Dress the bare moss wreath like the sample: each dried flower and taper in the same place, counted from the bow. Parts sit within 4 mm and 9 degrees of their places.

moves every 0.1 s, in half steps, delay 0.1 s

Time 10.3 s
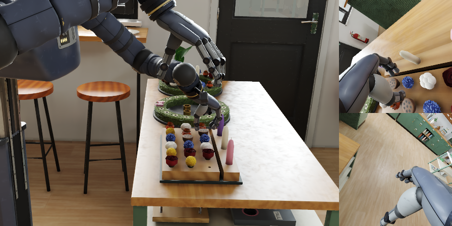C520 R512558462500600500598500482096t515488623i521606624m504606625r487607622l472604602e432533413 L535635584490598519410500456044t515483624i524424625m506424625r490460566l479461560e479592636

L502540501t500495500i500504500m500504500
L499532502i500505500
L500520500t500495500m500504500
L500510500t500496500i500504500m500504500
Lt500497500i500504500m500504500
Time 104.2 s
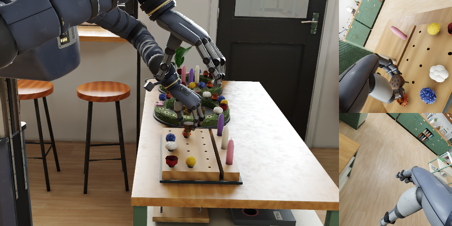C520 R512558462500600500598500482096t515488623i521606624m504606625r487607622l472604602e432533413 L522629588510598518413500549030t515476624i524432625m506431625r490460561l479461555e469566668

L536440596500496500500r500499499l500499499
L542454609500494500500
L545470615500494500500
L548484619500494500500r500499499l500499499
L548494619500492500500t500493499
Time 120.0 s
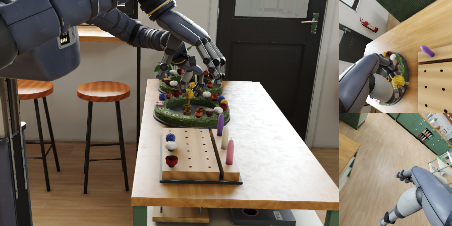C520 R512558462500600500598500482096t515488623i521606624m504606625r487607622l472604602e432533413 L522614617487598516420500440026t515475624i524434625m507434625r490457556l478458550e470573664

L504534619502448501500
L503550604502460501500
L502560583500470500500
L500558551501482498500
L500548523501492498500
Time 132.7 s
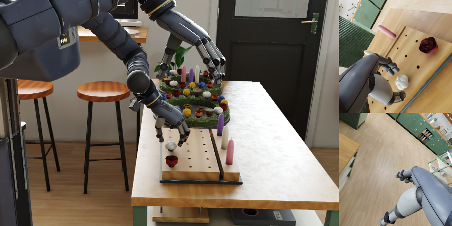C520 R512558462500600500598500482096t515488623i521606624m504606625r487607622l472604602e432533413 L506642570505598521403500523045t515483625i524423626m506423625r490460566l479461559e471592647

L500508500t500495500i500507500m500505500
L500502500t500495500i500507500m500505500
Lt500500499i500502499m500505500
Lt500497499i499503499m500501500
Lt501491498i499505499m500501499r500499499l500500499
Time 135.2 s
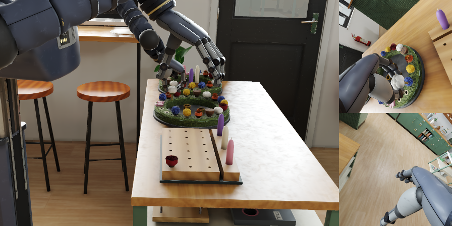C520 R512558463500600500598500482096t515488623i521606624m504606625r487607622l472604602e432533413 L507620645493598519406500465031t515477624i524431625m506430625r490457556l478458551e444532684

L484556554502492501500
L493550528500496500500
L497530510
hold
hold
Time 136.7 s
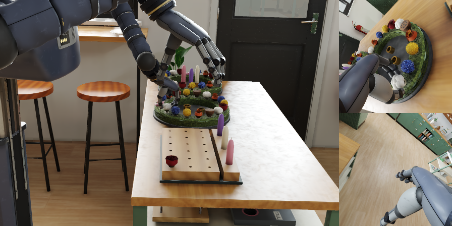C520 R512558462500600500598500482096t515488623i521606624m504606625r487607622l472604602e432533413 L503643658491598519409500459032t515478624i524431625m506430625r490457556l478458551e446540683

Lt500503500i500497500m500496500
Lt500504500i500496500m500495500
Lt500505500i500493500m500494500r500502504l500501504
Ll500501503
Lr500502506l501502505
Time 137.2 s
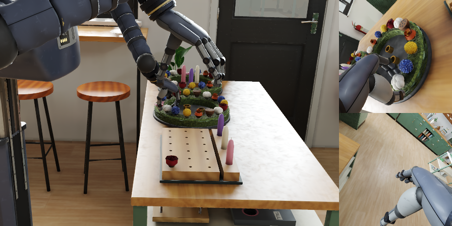C520 R512558462500600500598500482096t515488623i521606624m504606625r487607622l472604602e432533413 L503644658491598519409500459043t515483625i524425626m506424625r490457557l478459552e446541683

L500496500l500500503
L498480499r500500504l500500503
L499458497r500500502
L504438481500502500500r500500502l501500502
L509428461500504500500r500500502
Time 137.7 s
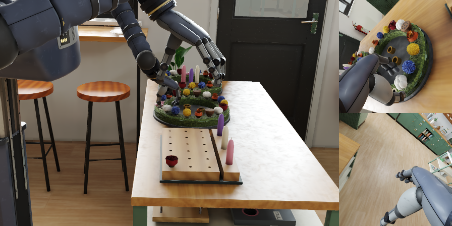C520 R512558463500600500598500482096t515488623i521606624m504606625r487607622l472604602e432533413 L503640658491598519409500459048t515485624i524422626m506422625r490459564l478460557e446537684

L517430429500510500500
L523438399500516500500t500499500r500501501l500501501
L527456381500522500500
L527474372500526500500
L524486365500530500500e561608464
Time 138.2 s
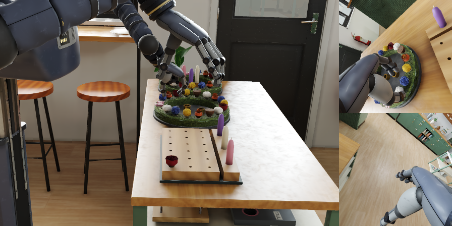C520 R512558462500600500598500482096t515488623i521606624m504606625r487607622l472604602e432533413 L508623637494598520405500469047t515484624i524422626m506422625r490460566l478461559e448542683

L519492362500532500500
L513492361500532500500
L506494361500532500500
L499492362500534500500e570580414
L494492361500534500500e568568405
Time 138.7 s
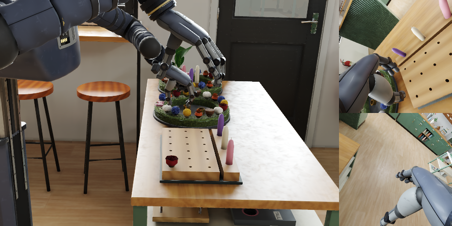C520 R512558463500600500598500482096t515488623i521606624m504606625r487607622l472604602e432533413 L513620600499598521400500498047t515484625i524422626m506422625r490460566l478461559e466571668

L489494363500532500500e563560398
L483498364498530499500e555552393
L478508366498528499500e545546389
L476522369500526500500e534542392
L479542387500520500500e519538406
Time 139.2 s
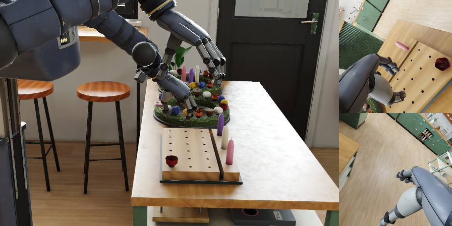C520 R512558462500600500598500482096t515488623i521606624m504606625r487607622l472604602e432533413 L510619563506598520404500527047t515484625i524422626m506422625r490460566l478461559e482586640

L484556409497514501500e503532429
L492560444497508501500
L495552474498504499500
L497530493
L498510499
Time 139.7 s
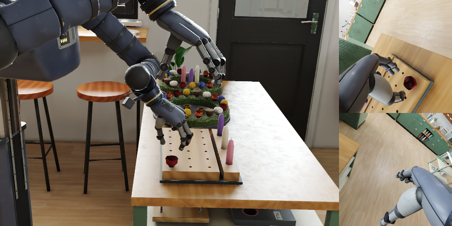C520 R512558462500600500598500482096t515488623i521606624m504606625r487607622l472604602e432533413 L507633542508598520408500538047t515484625i524422626m506422625r490460566l478461559e484594623

hold
hold
L501516503
L501534503
L499542502
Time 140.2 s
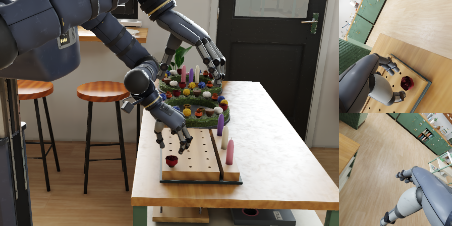C520 R512558462500600500598500482096t515488623i521606624m504606625r487607622l472604602e432533413 L507635542508598519408500538047t515484625i524422626m506422625r490460566l478461559e483595623

L500542500t500496500i499505500m500504500
L500534500t500495500m500505500
L500520500t500495500i500505500m500505500
L500508500t500496500i500505500m500505500
Lt500496500i500505500m500505500
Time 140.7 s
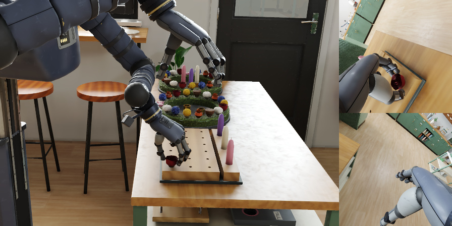C520 R512558462500600500598500482096t515488623i521606624m504606625r487607622l472604602e432533413 L507645542508598519408500538037t515479625i524428626m506427625r490460566l478461559e479597624

Lt500496500i500506500m500505500
Lt500500499i500506500m501500500
Lt500497499i500501499m500501499
Lt501492499i500502499m500503499r500499499l501500499
L499498502t501492499r500500497l501500497
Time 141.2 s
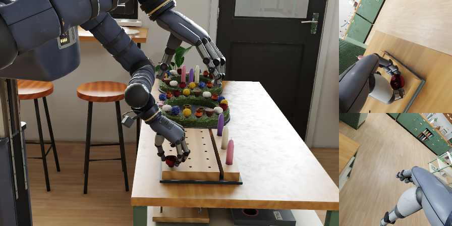C520 R512558462500600500598500482096t515488623i521606624m504606625r487607622l472604602e432533413 L507645542508598519408500538031t515478624i524432625m506431625r490460566l478461559e479597624

L499484502
L500468500i499503499r500500497l501500497e514488499
L502452501r500500497
L502442508i499504499m500504499r500500497l500499498
L503436530502496501500t500494499l500499498
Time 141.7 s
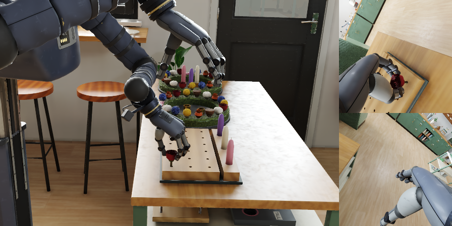C520 R512558462500600500598500482096t515488623i521606624m504606625r487607622l472604602e432533413 L507639542508598519408501538029t515476624i524432625m506431625r490460562l479461555e482595624

L508432556502492501500r500499498
L514438585499486502500t500493499l500499499e503464569
L519448609500482500500t501492499r500499498l500499499e491458590
L522466623500478500500i500504500l500499498e475456601
L522482627500476500500m500504499r500499498e462452603
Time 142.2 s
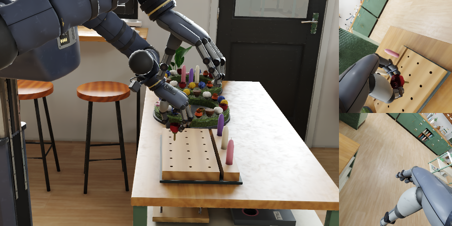C520 R512558462500600500598500482096t515488623i521606624m504606625r487607622l472604602e432533413 L509622560506598520404500529027t515475624i523433625m507432625r490459559l479459553e482588638

L519492628502472501500t500492498i500505499m500505499e453448602
L516496630502472501500e447440597
L511498630500470500500t500491498i499505499r499499499e440432592
L506498631500468500500e438424584
L498496632502468501500
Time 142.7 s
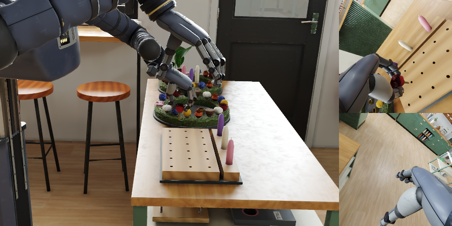C520 R512558462500600500598500482096t515488623i521606624m504606625r487607622l472604602e432533413 L514619595501598520400500504026t515474624i524434625m507433625r490458557l478459551e469572665

L492494630502470501500
L486490629501470498500
L479490629501470498500
L468492628500472500500
L465496626500472500500
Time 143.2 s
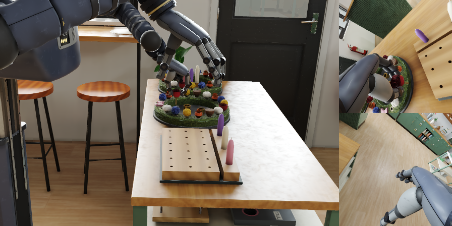C520 R512558463500600500598500482096t515488623i521606624m504606625r487607622l472604602e432533413 L510618630495598520403500476025t514474624i523434625m507433625r490458556l478459551e451545682

L461508624500474500500
L461522616502478501500
L466540601502482501500
L474554580500488500500
L484556551500494500500
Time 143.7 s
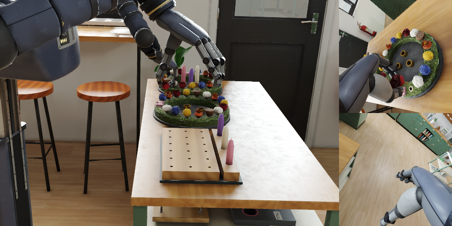C520 R512558462500600500598500482096t515488623i521606624m504606625r487607622l472604602e432533413 L500622661491598519411500455025t514474624i523434625m507433625r490458556l478459551e439520683

L492548525500496500500
L498528508
Lt502492499r500499499
hold
hold
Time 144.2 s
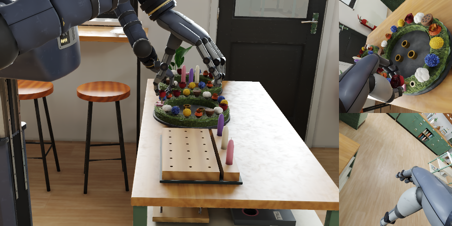C520 R512558463500600500598500482096t515488623i521606624m504606625r487607622l472604602e432533413 L498632669490598518412500452025t515473624i523434625m507433625r490457556l478459551e441524684

L500510500
L500524500
L500530500
L500530500
L500532500
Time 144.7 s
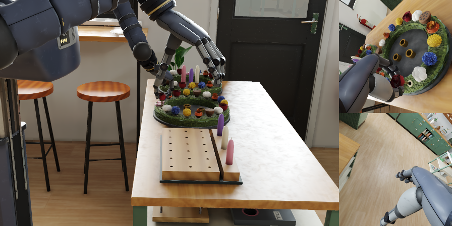C520 R512558463500600500598500482096t515488623i521606624m504606625r487607622l472604602e432533413 L498636669490598518412500452025t515473625i523434625m507434625r490457556l478459551e442527684

L498534499t500494499i500503499
L498526499t500498500i500501500m500501500
L500516500t500501500i500499500m500499500
L500508500t500502500i500498500m500498500
Lt500503500i500496500m500496500
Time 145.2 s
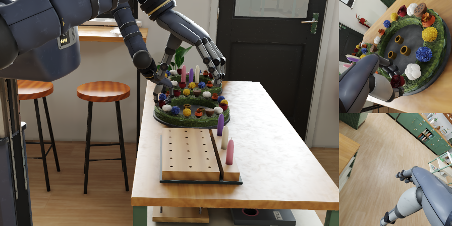C520 R512558463500600500598500482096t515488623i521606624m504606625r487607622l472604602e432533413 L498643668490598518412500452027t515475625i524434626m507433625r490457556l478459551e444533684

Lt500504500i500496500m500496500
Lt500508500i500490500m500491500r500502504l500501502
L500500500i500492500r500501503l500502505
Lr500502507l500501504
Lr500500504
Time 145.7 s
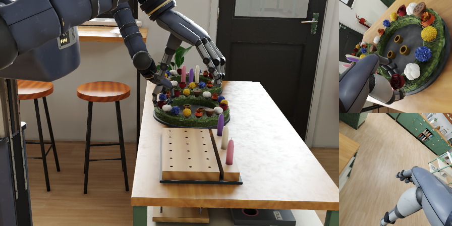C520 R512558462500600500598500482096t515488623i521606624m504606625r487607622l472604602e432533413 L498643668490598518412500452044t515483625i524424626m507424625r490458559l478460554e444534684

L500496500r500500504l501500502
L500480500r500500502
L501460498r500500502l500500502
L508440486500502500500r500500502l500500502
L516426473500504500500
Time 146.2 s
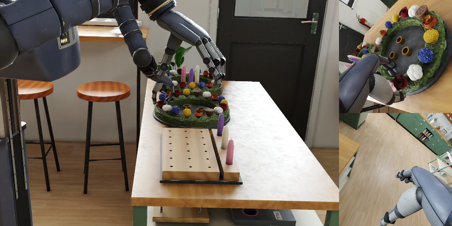C520 R512558463500600500598500482096t515488623i521606624m504606625r487607622l472604602e432533413 L498639668490598518412500452047t515484625i524422626m507422625r490459564l478460557e443530684

L529420447500508500500r500501501
L543422423500512500500t500495500i500505500m499504500l501501501
L553436408497516501500t500494500m500505500
L559450400494520499500t500494500i500506500m500505500
L561460397490522497500t500496499i500502500m500501500
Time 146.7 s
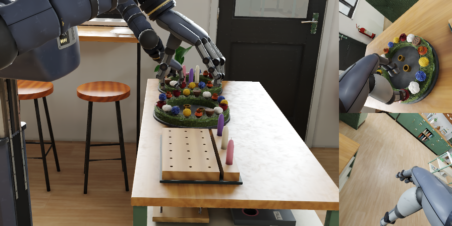C520 R512558462500600500598500482096t515488623i521606624m504606625r487607622l472604602e432533413 L507620652492598518408500460040t515481625i524426626m506425625r490460566l479461560e442528684

L562466392490524497500t500492498i500504499m500504499r500500498l500499498
L562472392490526497500t500499500i500501500m500502500r500499500l500499500
L564476392490526497500t500502500m500501500r500500501l500500501e565584469
L564480392489526498500r500500501
L565482390489528498500
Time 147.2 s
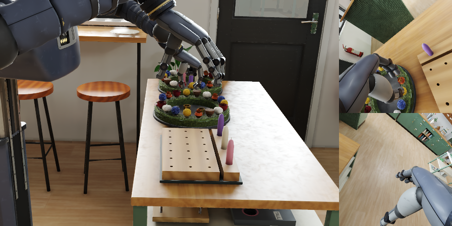C520 R512558463500600500598500482096t515488623i521606624m504606625r487607622l472604602e432533413 L524611624498599511402500482032t515476624i524430626m506429625r490459566l479461559e455549680

L564488389491526499500
L564494389491524499500
L562508392491522499500
L560524399491520499500
L552542412494516499500
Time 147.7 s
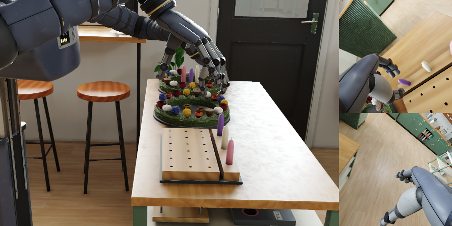C520 R512558462500600500598500482096t515488623i521606624m504606625r487607622l472604602e432533413 L542609594499600503400499505033t515478624i524429626m506429625r490460566l479461560e475568663

L539554430497512498500
L525556459e517524464
L511550481498502499500
L505528496
L500510500
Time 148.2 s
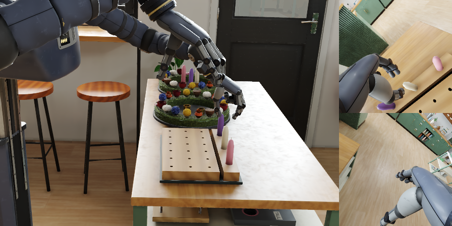C520 R512558462500600500598500482096t515488623i521606624m504606625r487607622l472604602e432533413 L552621577499600500401499515034t515478624i524429626m506429625r490460566l479461560e483576650

hold
hold
L498518503
L498536503
L496550502
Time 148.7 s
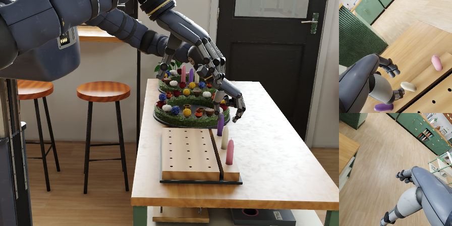C520 R512558462500600500598500482096t515488623i521606624m504606625r487607622l472604602e432533413 L552624577500600500401500515034t515478624i524429626m506429625r490460566l479461560e483577650

L499554502
L500550500
L500538500t500496500i500505500m500504500
L498526499i500506500m500505500
L500518500t500496500i500506499m500505500
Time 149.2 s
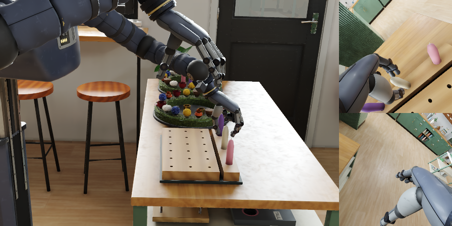C520 R512558462500600500598500482096t515488623i521606624m504606625r487607622l472604602e432533413 L551637578500600500401500515032t515477624i524431626m506430625r490460566l479461560e480582648

Lt500497500i500506499m500505500
Lt500497500i500505500m500505500
Lt500497500m500505500
Lt500496500i500504500m500505500
Lt500501500i500505500m500502500
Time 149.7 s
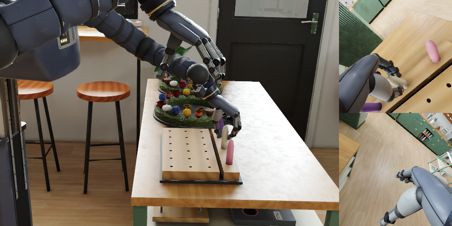C520 R512558462500600500598500482096t515488623i521606624m504606625r487607622l472604602e432533413 L551639578500600500401500515018t515472624i524439625m506438625r490460566l479461560e480583647

Lt500498500i500501500
L500498500t500492498i499502499m500503498r500500498l500500498
L500484500t501486496i499504498m500505497r500500497l501500497
L500466500t501489497i499504498m500504498r500500497
L499450502i499505498m499505498r500500497l501499497
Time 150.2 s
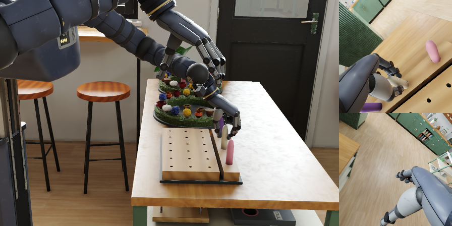C520 R512558462500600500598500482096t515488623i521606624m504606625r487607622l472604602e432533413 L551638578500600500401500515015t515470624i524441625m507440625r490460565l479461558e480582648

L503440507m499506498r500500497
L516428521500498500500r500500497l500500498e513464517
L528418542500494500500r500500497l500500498e513454524
L541420571502490501500t500490497i499506498l500500498
L545430597502488501500t500489497r500499497l500499498
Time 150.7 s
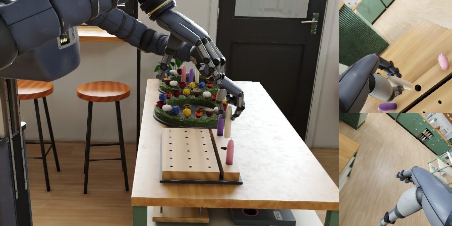C520 R512558462500600500598500482096t515488623i521606624m504606625r487607622l472604602e432533413 L555620582500600500401500513015t516470624i524441625m506440625r490460560l479460554e483575652

L535446617500484500500l500499498
L519466628500482500500
L497484633500480500500t501488497m500506498r500499499l500499499
L478496634500478500500l500499499
L462502631500476500500r499499499e425444567
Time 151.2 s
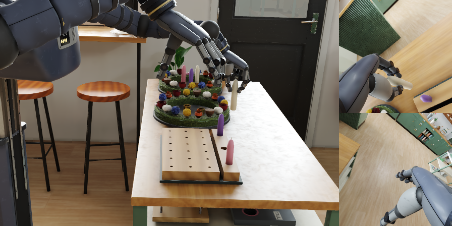C520 R512558462500600500598500482096t515488623i521606624m504606625r487607622l472604602e432533413 L561608613500600500400500498014t515470624i524441625m506440625r490459557l478459552e475564665

L449504628500476500500i499507498m500507497r499499499
L440504625500476500500
L435502622500476500500t501487496r500499499
L433498621500478500500
L433494621502478501500t501486496
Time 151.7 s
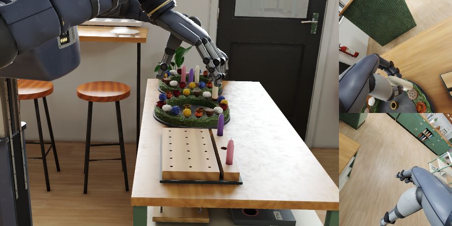C520 R512558463500600500598500482096t515488623i521606624m504606625r487607622l472604602e432533413 L547609648500600500403500475014t515470624i524442625m506440625r490458556l478458551e454545681

L433494621502480501500
L437500618500482500500
L444514606499484502500e459444499
L454528589499488502500
L470538559500494500500
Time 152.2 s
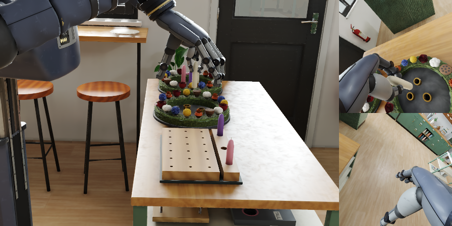C520 R512558462500600500598500482096t515488623i521606624m504606625r487607622l472604602e432533413 L530609679500600500409500459014t515470624i524441625m506440625r490457556l478458551e438522684

L483542532502496501500
L494528510
hold
hold
hold
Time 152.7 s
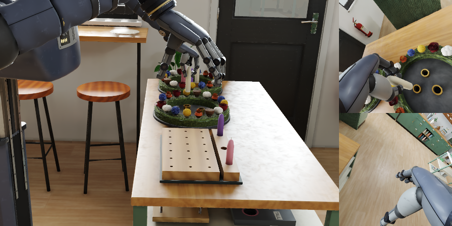C520 R512558463500600500598500482096t515488623i521606624m504606625r487607622l472604602e432533413 L525617688499600500410499456014t515470624i524441625m506440625r490457556l478458551e438522684

hold
hold
L502522501
L502544501
L500558500
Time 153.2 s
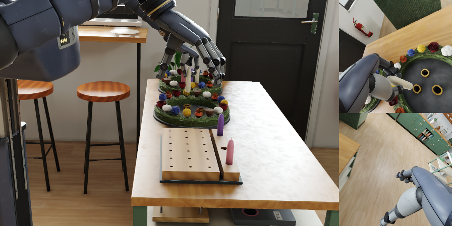C520 R512558462500600500598500482096t515488623i521606624m504606625r487607622l472604602e432533413 L525618688499600500410500455014t515470624i524441625m506440625r490457556l478458551e438523684

L500558500
L500546500
L500532500t502486496i498507498
L500522500
L498518499
